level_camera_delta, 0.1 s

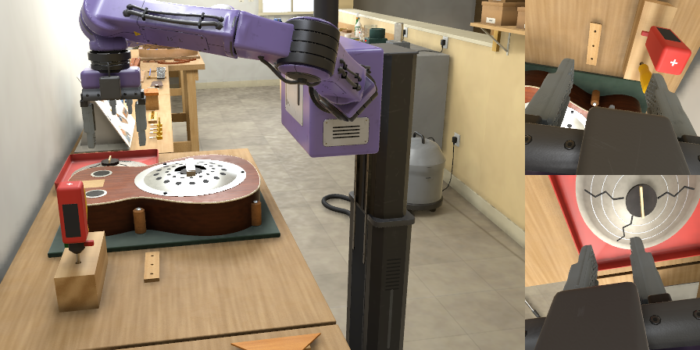R -431 364 1688, 0 100 0, -99 0 -16, 36. L -261 260 967, -1 100 -1, -99 -1 -17, 75. Base. Camera 552, -1 32 95, 100 2 0

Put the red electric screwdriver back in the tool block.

R499501500500500500500 L507498502500500499500
